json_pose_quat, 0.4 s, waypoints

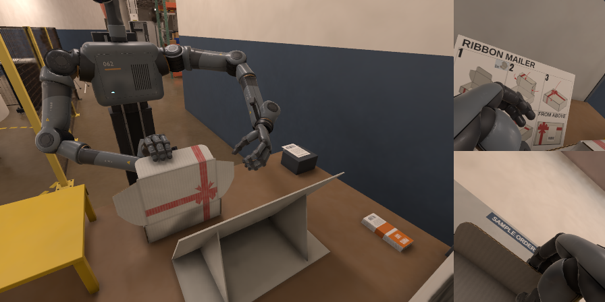R 608 -7 235, 98 -3 -22, 22 -1 98, 20, tips 17 29 123, 25 65 124, 6 66 124, -14 65 121. L 679 210 222, -3 -87 -49, -100 3 1, 49, tips 17 -13 124, 26 -79 125, 6 -80 125, -15 -79 121. Base. Camera 1132 -127 563, -74 46 -50, 52 86 2
{"right": {"position": [0.608, -0.007, 0.235], "rotation": [0.447, 0.561, 0.542, 0.438], "gripper": 0.020, "thumb": [0.017, 0.029, 0.123], "index": [0.025, 0.065, 0.124], "middle": [0.006, 0.066, 0.124], "ring": [-0.014, 0.065, 0.121]}, "left": {"position": [0.679, 0.210, 0.222], "rotation": [0.366, 0.601, -0.619, 0.349], "gripper": 0.049, "thumb": [0.017, -0.013, 0.124], "index": [0.026, -0.079, 0.125], "middle": [0.006, -0.080, 0.125], "ring": [-0.015, -0.079, 0.121]}, "base": [0.000, 0.000, 0.000]}

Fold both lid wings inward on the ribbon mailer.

{"right": {"position": [0.602, -0.009, 0.260], "rotation": [0.388, 0.604, 0.581, 0.383], "gripper": 0.047, "thumb": [0.017, 0.015, 0.124], "index": [0.027, 0.079, 0.125], "middle": [0.006, 0.078, 0.124], "ring": [-0.015, 0.079, 0.121]}, "left": {"position": [0.679, 0.210, 0.221], "gripper": 0.042, "thumb": [0.017, -0.017, 0.124], "index": [0.027, -0.077, 0.124], "middle": [0.006, -0.078, 0.124], "ring": [-0.016, -0.078, 0.121]}}
